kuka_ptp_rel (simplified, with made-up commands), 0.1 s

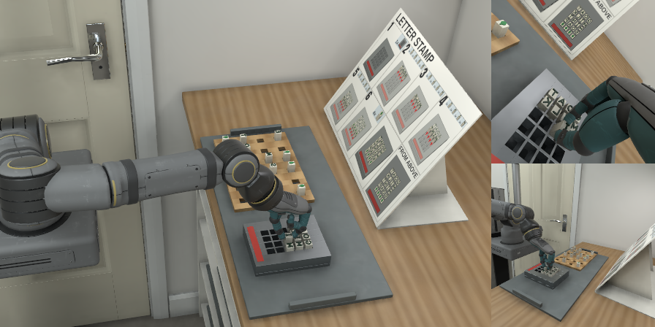R joints 88 69 88 101 99 -48 -161, 520 -198 59, 0 0 -100, 100 -3 0, 5, tips 13 27 104, 13 50 105, 6 38 53. Torso joints 534. Base. Camera 232 -1017 913, 19 76 -63, 98 -22 3

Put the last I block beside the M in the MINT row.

GRIP(7.3)
SET_thumb({thumb_x -0.1, thumb_y -1.2, thumb_z 0.1})
SET_index({index_x -0.2, index_y 2.4, index_z 0.1})
